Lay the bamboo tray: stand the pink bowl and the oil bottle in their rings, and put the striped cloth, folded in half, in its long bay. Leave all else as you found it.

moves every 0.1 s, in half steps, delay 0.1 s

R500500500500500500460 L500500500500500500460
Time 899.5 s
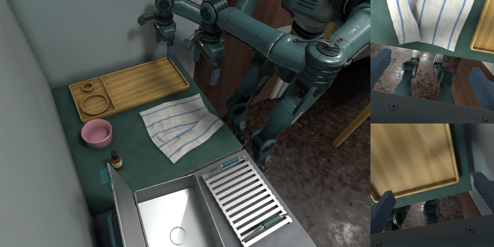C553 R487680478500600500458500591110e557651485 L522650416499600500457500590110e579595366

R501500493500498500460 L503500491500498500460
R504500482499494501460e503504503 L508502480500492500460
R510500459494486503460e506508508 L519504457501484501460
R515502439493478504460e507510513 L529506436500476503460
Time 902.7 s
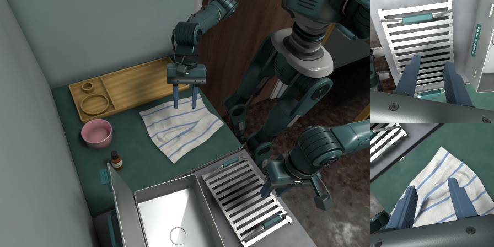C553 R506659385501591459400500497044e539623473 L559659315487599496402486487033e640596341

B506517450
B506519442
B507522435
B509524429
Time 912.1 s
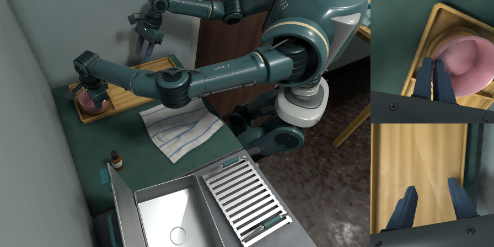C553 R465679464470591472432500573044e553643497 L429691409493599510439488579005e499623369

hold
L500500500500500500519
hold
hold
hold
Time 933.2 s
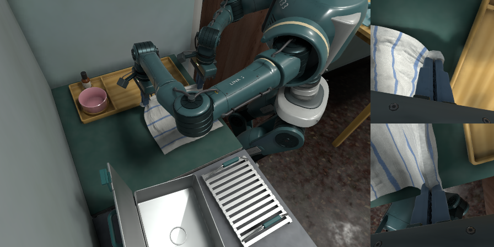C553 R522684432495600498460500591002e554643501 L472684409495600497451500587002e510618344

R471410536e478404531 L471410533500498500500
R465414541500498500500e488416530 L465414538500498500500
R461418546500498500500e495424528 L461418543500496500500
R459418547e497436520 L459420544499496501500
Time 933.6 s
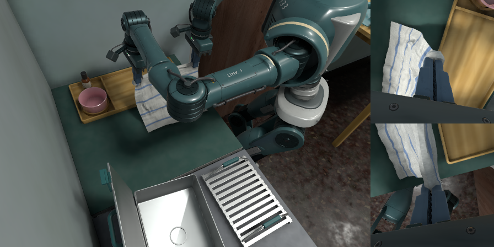C553 R516664439495600498458500591002e549623508 L466664416495600498449500586002e505612351

R455426551501496499500e500440523 L455428548
R451438558 L451438556499498501500
R445452564e507454521 L447454560500496500500
R443468567500498500500 L444468563
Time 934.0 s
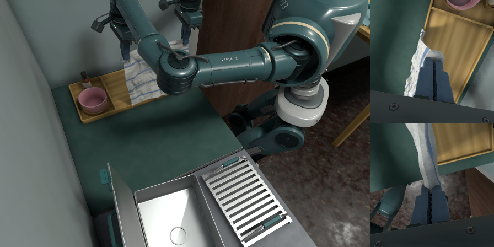C553 R507648450496600498456500590002e549609513 L457648426495600497447500585002e499606365

R440482570500498500500 L443484564499496501500
R440494570500498500500 L441496566
R443502567 L442502561500498503500
R450504560501498501500 L448504556
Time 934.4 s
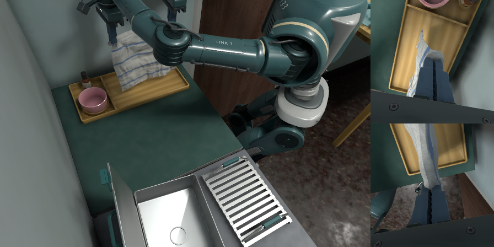C553 R492644467496600497455501589002e550605516 L444643442496600496445501584002e496603387

R462502544 L461504540500498503500
R476502527 L476502524
R490500510500500500500 L487500510
R499500501
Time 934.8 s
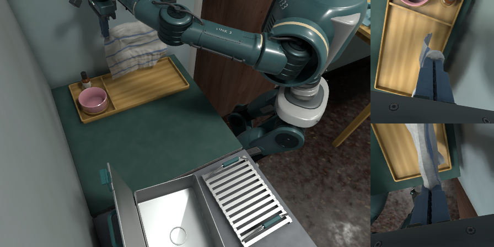C553 R486644476496600498454500589002e550605515 L437644450495600496444500583002e497602405

R500500500
hold
hold
R500514500 L499514499
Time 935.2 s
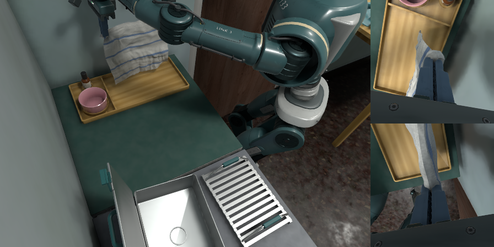C553 R485644476496600498454500589002e550605515 L437644450494600496444500583002e498602406

R501528499 L500528497500498500500
R506542489e500514506 L506542486
R514550474e500520503 L513550473
R524552459 L522552457499500501500e491528421
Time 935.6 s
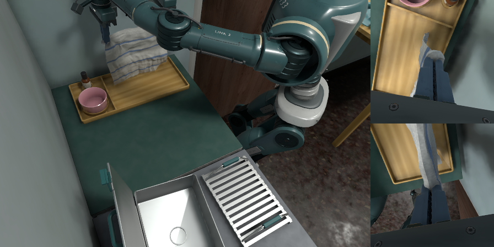C553 R486651474496600498454500589002e550607516 L437650448494600496444500583002e497604403

R526548450 L528550449
R528544449 L529542447
R529548447 L531548446
R529546447 L528546446500500500500
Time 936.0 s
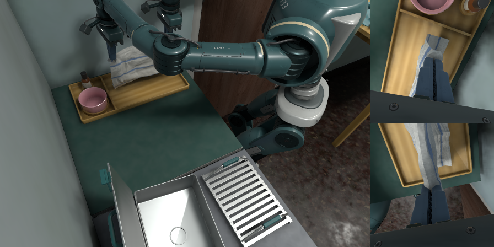C553 R491660465496600498454500589002e550612515 L442660439494600495444500583002e495610385

R529546447 L528546446
R529546447 L529546447
R529546447 L529546447
R528546449 L528546446
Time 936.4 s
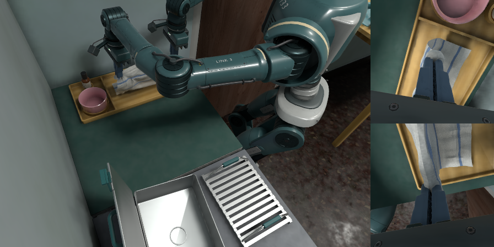C553 R498672452496600498454500589002e549618511 L449671426493600496444500583002e498614370

R526544450 L526542450499500501500
R521532462 L521534462
R514522474 L514522474
R506510489 L506510489
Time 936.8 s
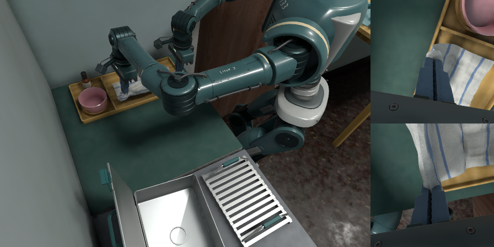C553 R503680443496600498454500589002e549624505 L454679417493600495444500583002e502617359

R503504497
L500500500
hold
hold
R496500510 L496502510
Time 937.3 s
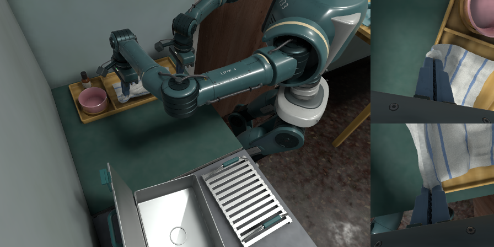C553 R503681442496600498454500589002e549625504 L454680416493600495444500583002e502618358

R490502521 L489504523
R482506538 L481506540
R475508551500500503500 L474508553
R471514558 L471514558
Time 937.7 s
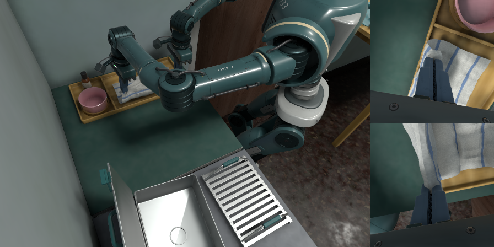C553 R501682448496600498454500589002e549625507 L452681422493600495444500583002e500618363

R472520557 L472520560501500501500
R474528555 L474530555
R475536551 L475538551
R478546543501498501500 L476546544501500501500
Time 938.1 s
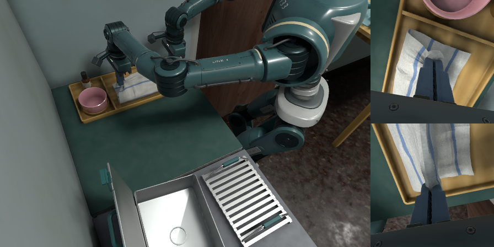C553 R495687460495600498454500589002e551627513 L446686434493600495444500583002e497621377

R482550535 L479550536
R489546520501500501500 L489548520
R496540507 L496540507
R500532497 L500532500501498501500
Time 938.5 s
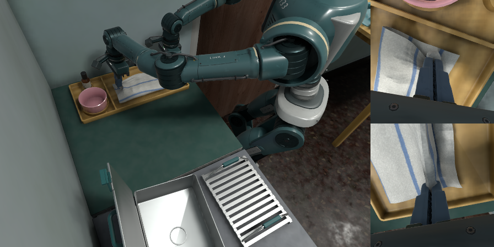C553 R491697466494600499454499589002e552631514 L442697441493600496444499583002e497626389

R501524496 L501524496
R501512499 L503514497
hold
hold
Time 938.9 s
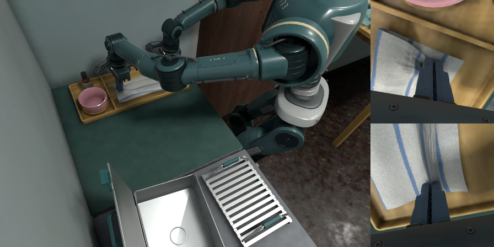C553 R492701466494600499454499589002e553634512 L443701441492600496443499582002e497629389

R500500500
R500502500
R500506500 L500506500
R500512500 L500512500
R500512500 L500512500
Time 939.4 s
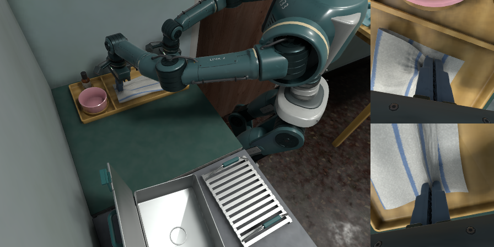C553 R492702466494600499454499589002e553634512 L443702440492600496443499582002e497629389

R500508500 L500510500
R500508500
R500510500
hold
R500508500
hold
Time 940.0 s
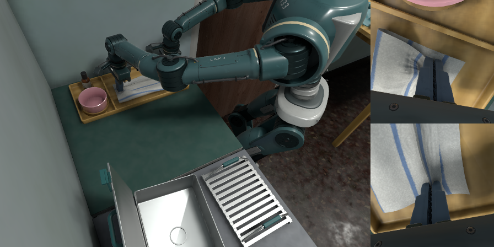C553 R492703466494600499454498589002e553635512 L443702440492600496443498582002e498630390

hold
R499508501500500500509 L497512503500502500510
R496508507 L496510507
R494508511501500499516 L494510509500500500518
R493508513 L494510509
R494508511500500500513 L494510509499500499513
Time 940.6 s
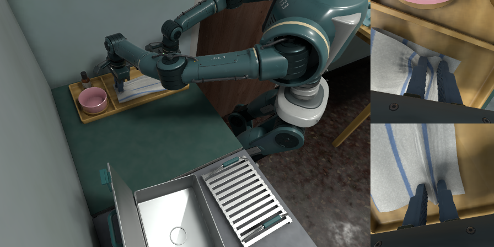C553 R491703467494600499454498589020e553635512 L442702442492600497444498583020e498630392

R493508513 L494510511500500500500
R494508511500500500513 L494510511500500500514
R493508513 L493510513
R494508509 L496510510
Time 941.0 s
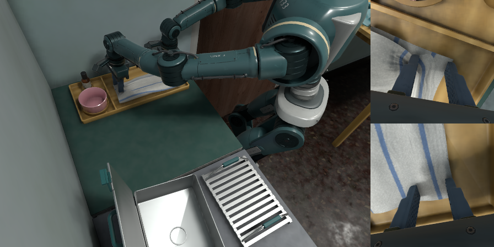C553 R490703469494600499454498589042e553635512 L441702444492600496444498583042e498630396

hold
hold
hold
R497494506 L500506503
R499478504501500501540 L500500503
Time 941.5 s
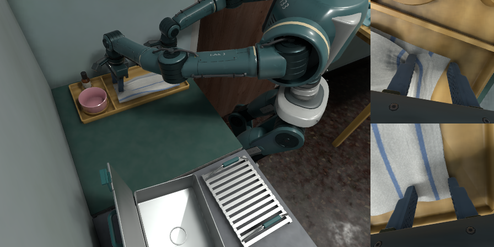C553 R489703470495600498454499589044e553635512 L440702445492600496444499583045e498630398

R501448493500500500540 L499490501
R510424482500500500540 L499482501
R518412465500500500540 L500482500
R527414453500500500535e489458497 L500488500
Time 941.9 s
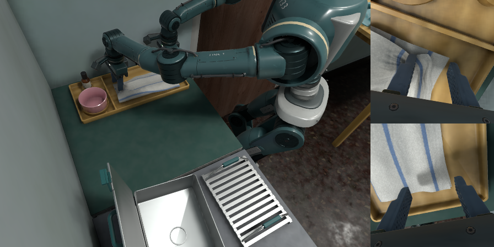C553 R490695469495600499454499589061e552631515 L440701445492600496444499583044e498629397

R529420447e487456490 L500492500
R526430450
R520450463 L500498500
R513470476 L500498500
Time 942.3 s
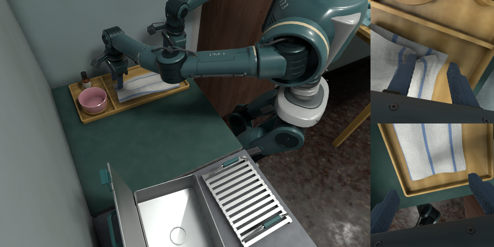C553 R495677459494600499454498589097e550622513 L440698445492600497444498583044e497628396

R506488489
hold
hold
hold
R500500500
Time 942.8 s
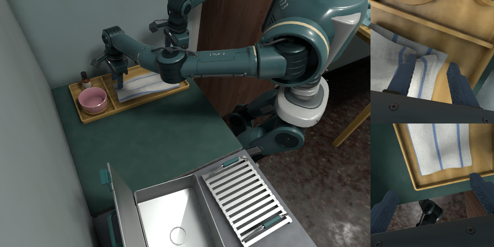C553 R497671455494600499454499589101e550620512 L440698445492600497444498583044e497628396

L500494500
L501486499
L506482489500500500493
L514488474
L515502470
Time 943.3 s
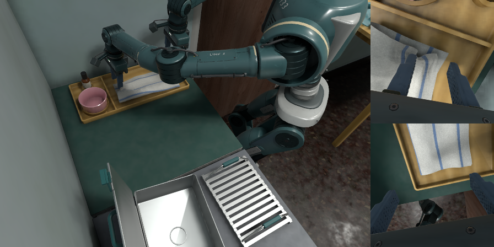C553 R497671455494600498454499589101e550620512 L441695444492600497444498583044e497626393

L511520480
L507530490
L503530497
L500520497
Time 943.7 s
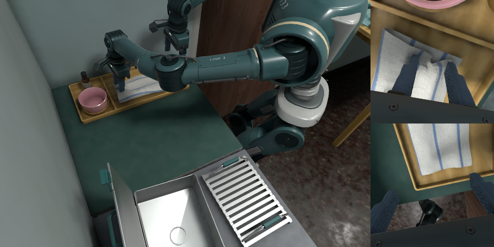C553 R497671455494600499454499589101e550620512 L443697440492600497444498583037e497628387

L500510500
hold
hold
hold
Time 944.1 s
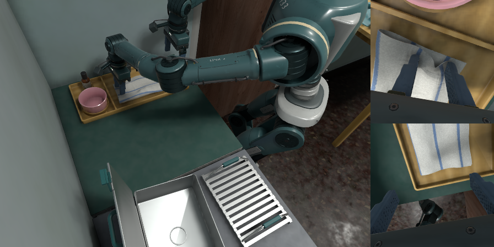C553 R497671455494600499454499589101e550620512 L443701440492600497444498583037e497629388

L500502500
L500508500
L500512500
L500512500
L500512500
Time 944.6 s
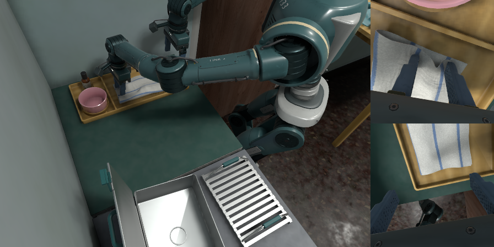C553 R497671455494600499454499589101e550620512 L443702440492600497444498583037e498629388

hold
L500512500500500500497
L500510500500500500490
hold
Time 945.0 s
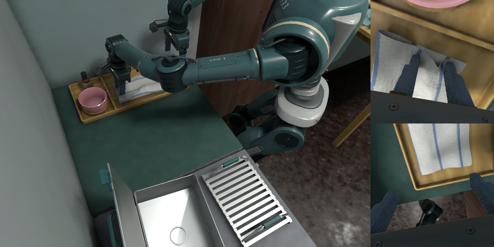C553 R497671455494600499454499589101e550620512 L443702440492600497444498583035e498629389

L500510497500500500509
hold
hold
hold
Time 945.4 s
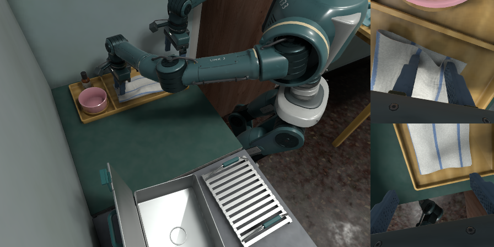C553 R497671455494600499454499589101e550620512 L443702440492600497444498583037e498629389

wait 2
L501510496499500499500
hold
L501510499496500499505
L500510500
L499512501499500499507
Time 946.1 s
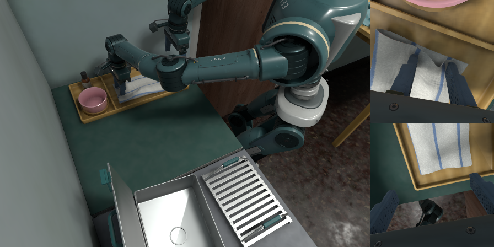C553 R497671455494600499454499589101e550620512 L443702440492600495444500583041e498629389

L497510503
L499510504500500500506
L497510506
L499510504
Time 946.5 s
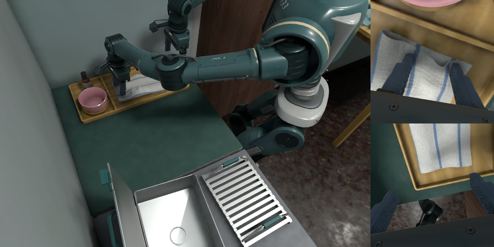C553 R497671455494600499454499589101e550620512 L442702441492600496444499583052e498630391

hold
hold
hold
L500492500
L501480499499500499540
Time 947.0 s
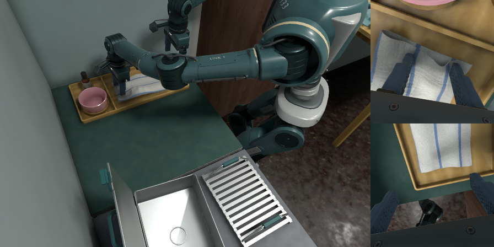C553 R497671455494600499454499589101e550620512 L442702441492600496444499583052e498630391

L503450491499500499540
L510424482500500500540
L520412466500500500533
L525414452
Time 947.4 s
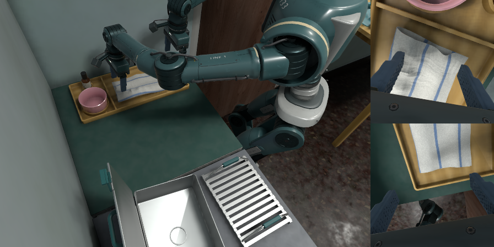C553 R497671455494600498454499589101e550620512 L443692439493600495444500583076e497625386

L526420447
L526430450
L520450463
L511470477
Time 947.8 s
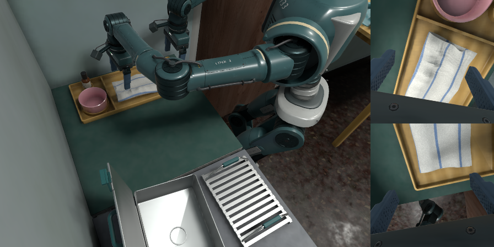C553 R497671455494600498454499589101e550620512 L449673428493600495444500583100e498617371

L507486490
hold
L500500500
hold
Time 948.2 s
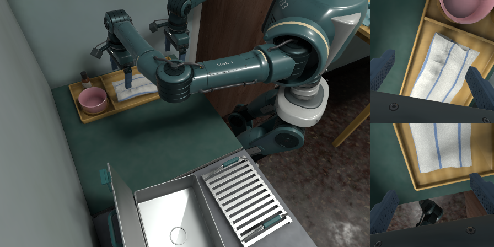C553 R497671455494600499454499589101e550620512 L450671426493600495444500583100e499615367

hold
hold
hold
hold
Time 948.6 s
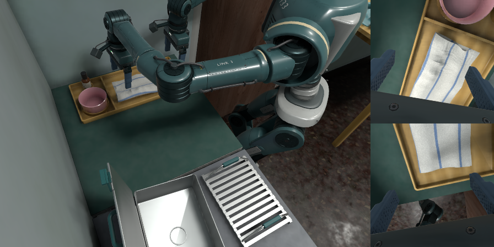C553 R497671455494600499454499589101e550620512 L450671426493600495444500583100e499615367

hold
hold
hold
hold
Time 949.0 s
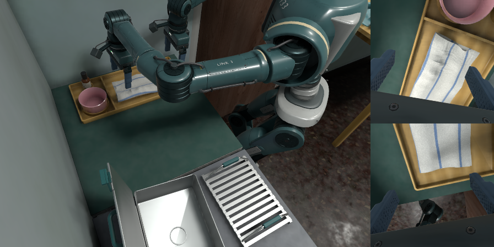C553 R497671455494600499454499589101e550620512 L450671426493600495444500583100e499615367

done
